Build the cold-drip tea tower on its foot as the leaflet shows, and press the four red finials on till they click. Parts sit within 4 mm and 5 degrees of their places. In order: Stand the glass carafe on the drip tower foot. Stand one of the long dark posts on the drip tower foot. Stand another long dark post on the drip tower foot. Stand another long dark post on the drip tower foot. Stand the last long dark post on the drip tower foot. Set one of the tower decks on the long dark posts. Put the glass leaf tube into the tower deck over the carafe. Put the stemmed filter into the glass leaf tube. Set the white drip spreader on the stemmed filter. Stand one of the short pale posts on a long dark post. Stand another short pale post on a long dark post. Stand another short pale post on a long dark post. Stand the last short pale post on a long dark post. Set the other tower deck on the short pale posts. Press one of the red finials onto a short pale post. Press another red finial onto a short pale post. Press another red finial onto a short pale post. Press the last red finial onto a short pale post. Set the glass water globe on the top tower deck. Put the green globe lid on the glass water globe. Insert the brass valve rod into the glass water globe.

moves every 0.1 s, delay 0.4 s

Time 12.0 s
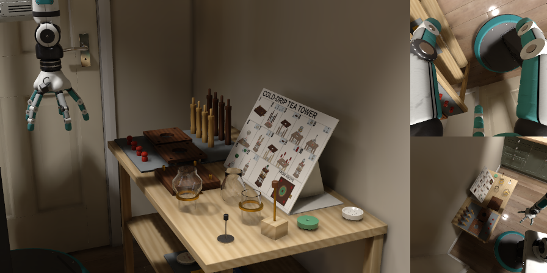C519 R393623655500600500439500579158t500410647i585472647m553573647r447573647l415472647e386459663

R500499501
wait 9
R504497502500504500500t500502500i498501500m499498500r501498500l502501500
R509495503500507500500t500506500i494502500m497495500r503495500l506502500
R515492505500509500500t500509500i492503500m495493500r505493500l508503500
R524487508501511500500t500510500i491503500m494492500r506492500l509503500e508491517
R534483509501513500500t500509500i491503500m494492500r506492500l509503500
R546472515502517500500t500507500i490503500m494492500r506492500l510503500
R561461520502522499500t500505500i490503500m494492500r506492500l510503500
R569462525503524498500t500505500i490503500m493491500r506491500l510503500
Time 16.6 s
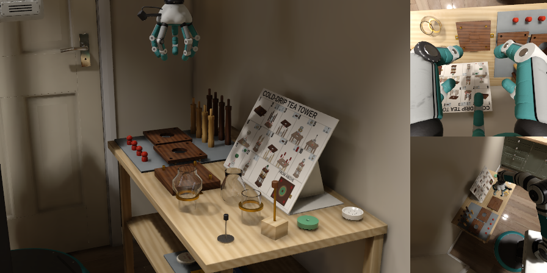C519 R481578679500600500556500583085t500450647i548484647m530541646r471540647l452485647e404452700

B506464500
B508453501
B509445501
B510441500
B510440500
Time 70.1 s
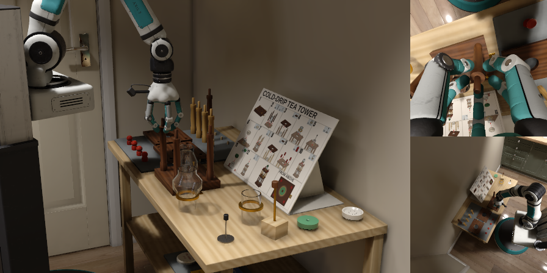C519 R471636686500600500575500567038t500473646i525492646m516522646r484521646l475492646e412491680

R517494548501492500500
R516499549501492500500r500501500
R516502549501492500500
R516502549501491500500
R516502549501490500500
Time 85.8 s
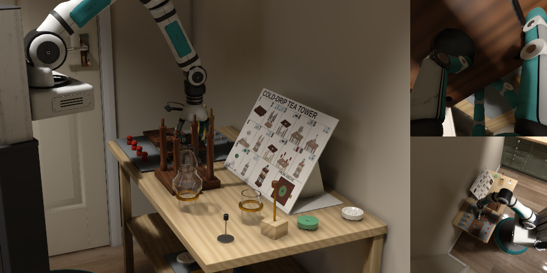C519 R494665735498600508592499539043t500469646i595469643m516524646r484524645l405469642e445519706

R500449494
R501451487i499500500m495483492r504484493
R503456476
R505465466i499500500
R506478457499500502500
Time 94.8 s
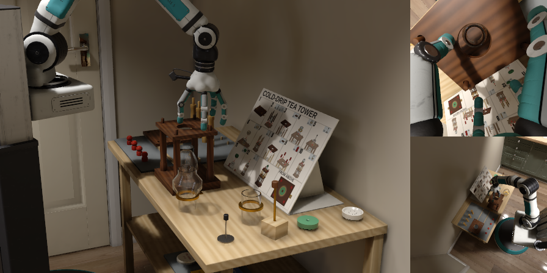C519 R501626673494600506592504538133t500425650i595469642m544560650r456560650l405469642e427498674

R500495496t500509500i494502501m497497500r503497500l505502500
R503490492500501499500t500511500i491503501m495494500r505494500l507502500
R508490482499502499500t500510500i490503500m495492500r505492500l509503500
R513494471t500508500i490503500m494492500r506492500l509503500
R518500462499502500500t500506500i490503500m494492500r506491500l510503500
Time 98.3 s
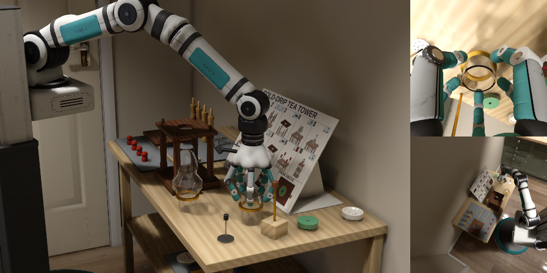C519 R535661604500600500598500518067t500459647i540487647m524534647r476533647l461487647e458543641

Rt500513495i480507492m488483492r512484492l520506491
Rt500526486i465512478m478470478r521471479l535511478
Rt500527485i464512476m478470476r522470477l536512476
Rt500523488i468511480m480472480r520472480l533511480
Rt500522489i470511482m481473481r519473481l532510481
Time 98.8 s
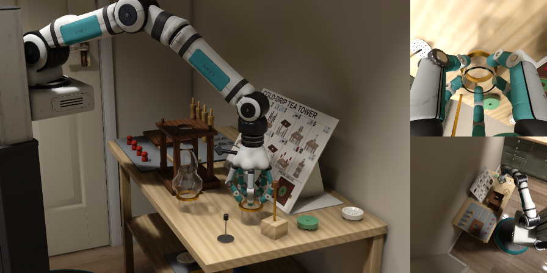C519 R535662604501600500598500518050t500467646i532489646m519527646r481527646l469490646e458543641

Rm481474482
hold
R499498501
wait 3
R498490500
R498480501
R497469503500499500500
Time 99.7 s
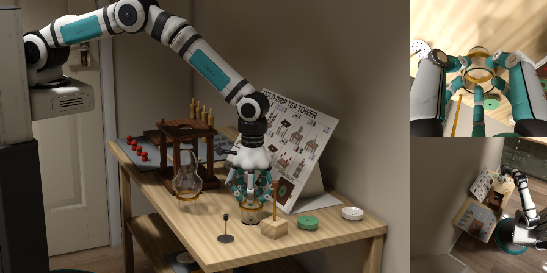C519 R535662604500600500598500518047t500469645i529490645m518525645r482525645l470490645e458543641

R494462507500498500500
R490455513500497500500
R486454520500496500500t500521490i471511483r519474482l531511481
R482457526500495500500
R479462531500494501500
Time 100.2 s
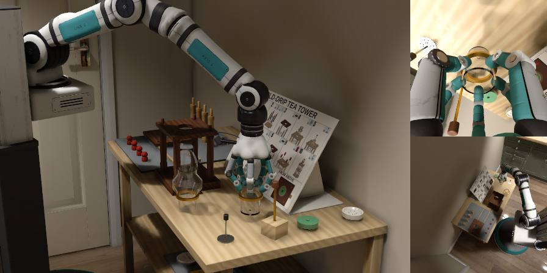C519 R535653605501600500598500519047t500469645i529490645m518525645r482525645l470490645e456538642

R476467535500494501500
R474471538501494501500
R474473539501493500500
R474474539500493500500
R473474540500493501500
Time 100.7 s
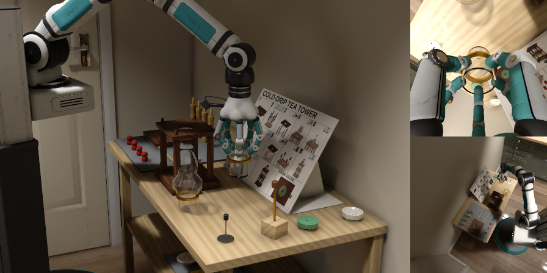C519 R526631619501600499596500528047t500469645i529490645m518525645r482525645l470491645e446517651

R473474540501492501500
R473474539501492501500
R473475539500493501500
R473475540500494501500
R473476540501494500500
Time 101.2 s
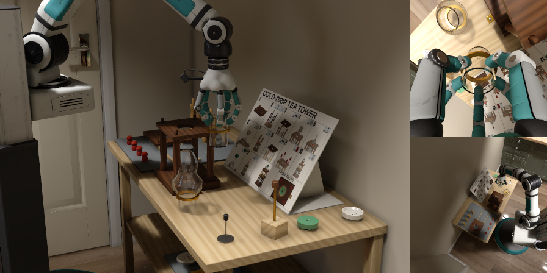C519 R512617640501600499592500540047t500469645i529490645m518525645r482525645l470491645e430501663

R473482541501494500500
R473492540501495501500
R478509532501496501500
R485523522500496501500i471512483m480475482
R493525511
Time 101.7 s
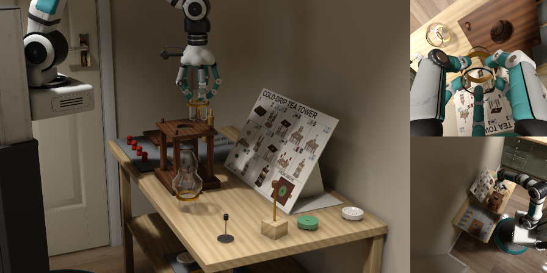C519 R497604662501600500586499552047t500469645i529490645m518525645r482525645l470491645e411490672

R498519504501499500500
R499509500
hold
R499499500
hold
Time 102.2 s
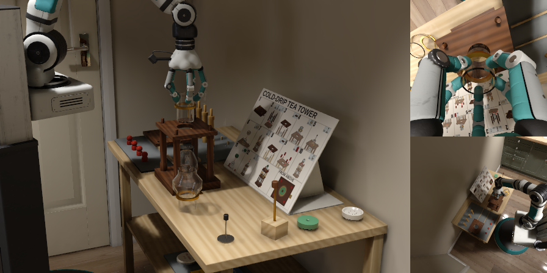C519 R489612675500600499582501557047t500469645i530490645m518526645r481525645l470490645e406489676

hold
hold
R500500499
hold
R500500499
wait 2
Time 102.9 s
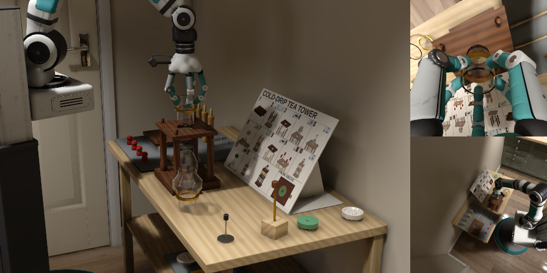C519 R489613675500600500582500557047t500469645i530490645m518526645r481525645l470490645e408489676

hold
R499500499
R499502499
R500504499
R500505500
R499504500m481474482r520474481l531512481
R499504500
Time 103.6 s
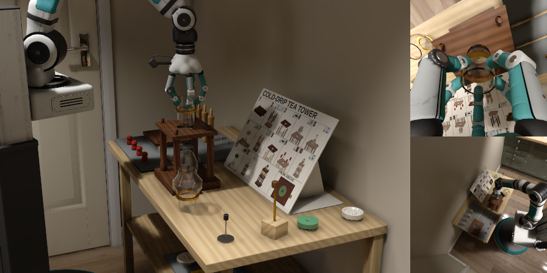C519 R489614675500600500582500557047t500469645i530490645m518526645r481525645l470490645e408489676

R499505499
R499505499
R499504500
R500504500
R500504500
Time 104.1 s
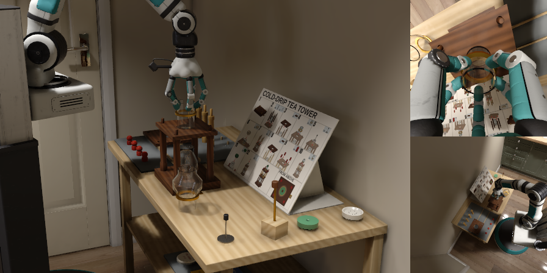C519 R489617675500600500582500557047t500469645i530490645m518526645r482525645l470491645e410490676

R500504499
R499504499
R499505499
R499505500
R499504500
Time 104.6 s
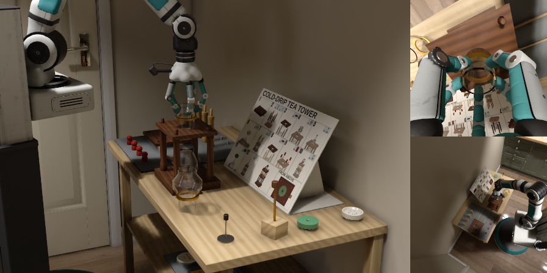C519 R489620675500600500582500557047t500469645i530490645m518526645r482525645l470491645e412491676

R500504500
R500504500
R499504499
R499504499
R499505500
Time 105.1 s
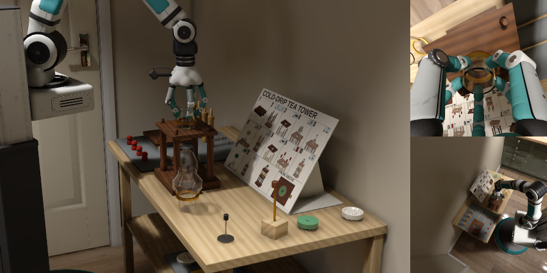C519 R489623675500600500582500557047t500469645i530490645m518526645r482525645l470491645e414491676

R499505500
R499503500
hold
hold
R499501499500499500500t500511496i485506493m489486493r511486492l517507492
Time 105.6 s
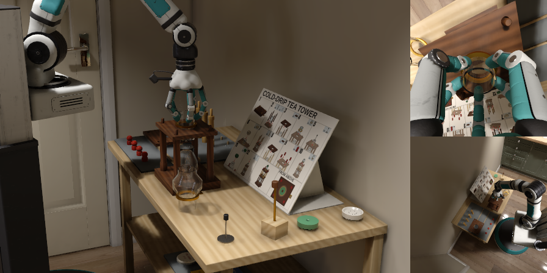C519 R489626675500600500582500557047t500469645i530490645m518526645r482525645l470491645e416492676

Rt500499500i499500500m500499500r500499500l501500500
Ri501500500m501500500r500501500l499500500
hold
Rt500500499m500500499r500500499
Rt500499500i500500499r499500500l499500500
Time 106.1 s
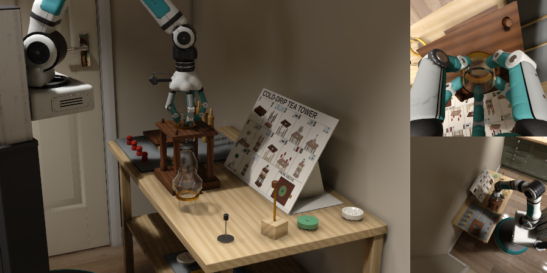C519 R489627675501600500581499558048t500468645i530490645m518526645r481526645l470490645e417492676

R500500500t500499500
R500496500t500497500i502499500m501502500r499502500l498499500
R499490499t500498500
R499482499t500499500r500501500l499500500
R499476500i502499501m501501501r499501501l498499501
R499474500t500498501i503499501m502502501r498502501l497499500
R500474500l497499500
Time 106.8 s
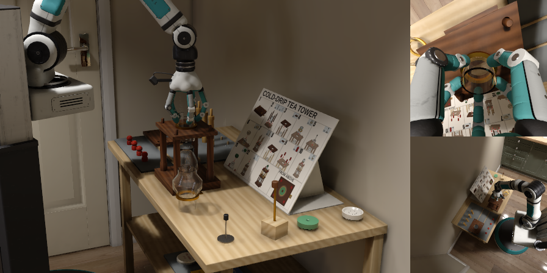C519 R489627675500600500581500558053t500465645i533489645m520528645r480528645l467490646e417492676

R500478499t500498501
R499484499
R499491500r499501500
hold
Rt500499500
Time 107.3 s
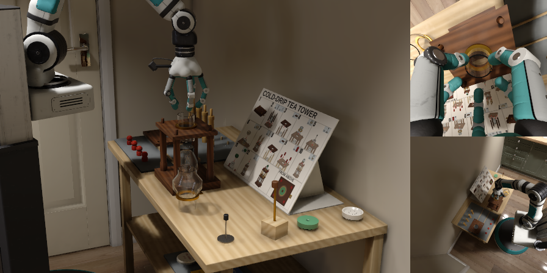C519 R489615675501600500581500558059t500463646i536488646m522531646r478530646l464488646e408489676

R500500499
hold
hold
B500499500
B499495500
B497488500
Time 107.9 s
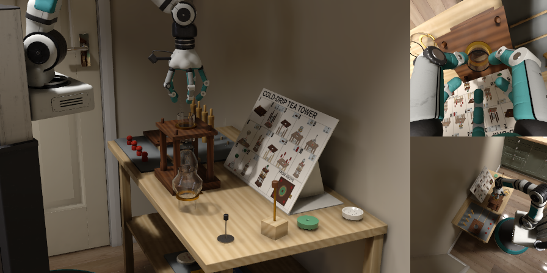C519 R489610675500600500581500558062t500461646i536488646m522531646r477531646l463488646e406489676

B494481500
B492474500
B491468500
B490462500
B489457500
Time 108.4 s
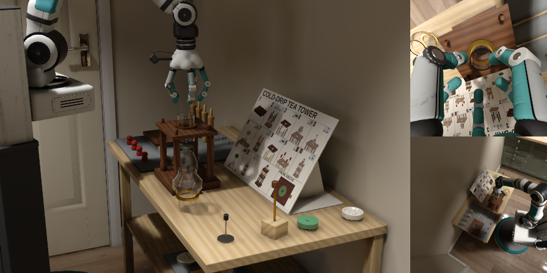C519 R490610672500600500581500558062t500461646i536488646m522531646r477531646l463488646e407489674

B487452500
B486448500
B485445500
B484443500
B484441500
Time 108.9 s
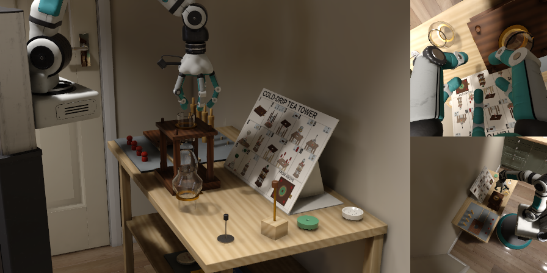C519 R498610653500600500581500558062t500461646i536488646m522531646r477531646l463488646e414489656

B484440500
B484441500
B484442501
B485444501
B486446500
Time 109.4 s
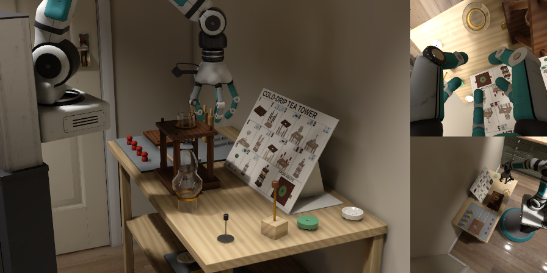C519 R511610622500600500581500558062t500461646i536488646m522531646r477531646l463488646e426489627

B486450500
B487454500
B489459500
B491465500
B492471500
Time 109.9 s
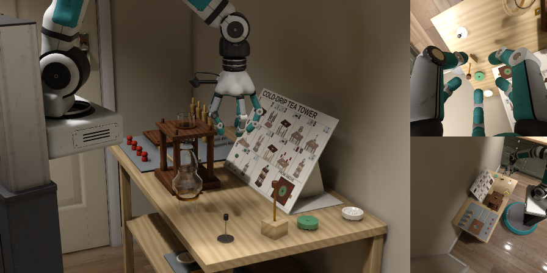C519 R523610593500600500581500558062t500461646i536488646m522531646r477531646l463488646e439489597

B493477500
B495483500
B498491500
hold
hold
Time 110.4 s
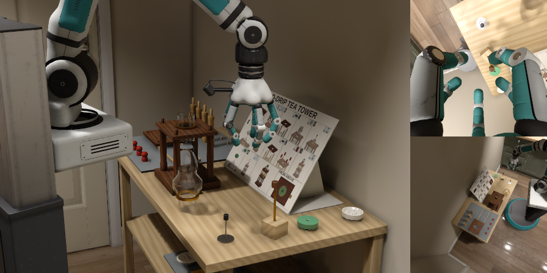C519 R531610574500600500581500558062t500461646i536488646m522531646r477531646l463488646e447489576

hold
hold
hold
R495506501
R490513504500499500500
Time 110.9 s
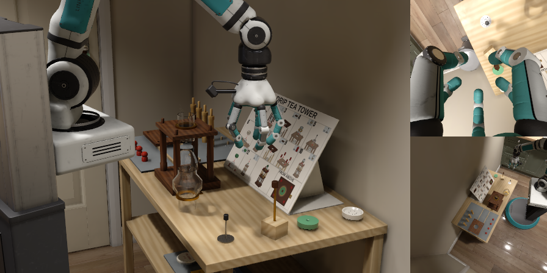C519 R532610571500600500581500558062t500461646i536488646m522531646r477531646l463488646e449489572

R483522508
R479530510500498500500
R477539510500498500500
R479545509500498500500
R483549508500498500500
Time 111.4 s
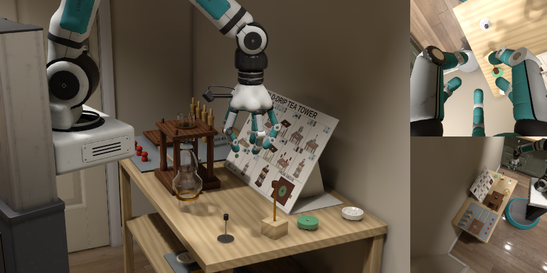C519 R529614572500600500581500559062t500461646i536488646m522531646r477531646l463488646e449489572

R488550505500498500500
R493547503501498500500
R496541501501498500500
R498531500
R498520500500499499500
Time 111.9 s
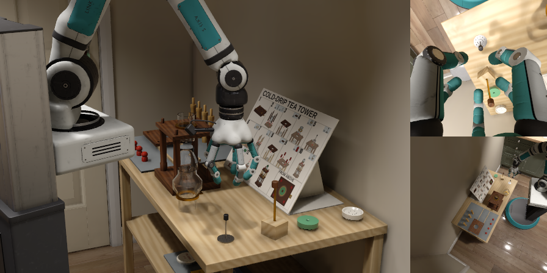C519 R519638577500600500579500562062t500461646i536488646m522531646r477531646l463488646e458492574

R499510500
hold
hold
hold
R499503500t500503500i498501500m499498500r502498500l502501500
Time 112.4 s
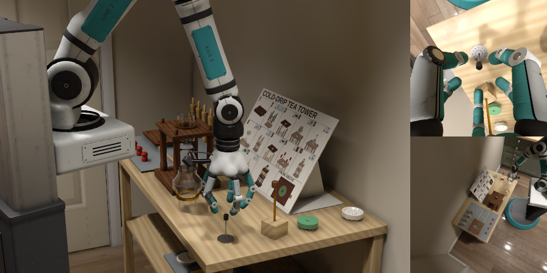C519 R517656578500600500577500564062t500461646i536488646m522531646r477531646l463488646e475501575

R499507500t500506500i495502500m497495500r504495500l505502500
R499510500t500509500i492503500m495492500r505493500l508503500
R499511500t500510500i490504500m493491500r506491500l510503500
R499509500t500511500i490503500m493491500r507491500l510503500
R499506499t500511500i489503500m493491500r507491500l511503500
R499503499t500511500i489503500m493491500r507491500l511503500
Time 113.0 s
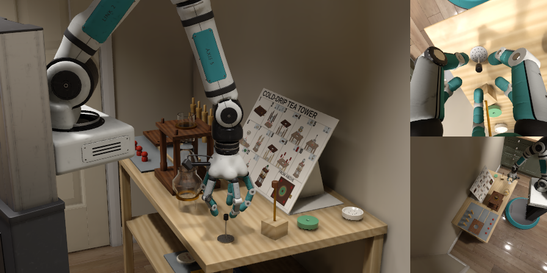C519 R517658578500600500577500564057t500464646i534489646m521529646r478530646l465489646e477502575

Rt500511500i489504500m493491500r507491500l511504500
R500499500t500503499i495502498m497495498r503495498l505502498
Rt500514492i481506488m488483488r512483488l519506488
Rt500502500i498501500m499498500r501498500l502500500
Rt500501500i500500501m499499500r501500500l500500501
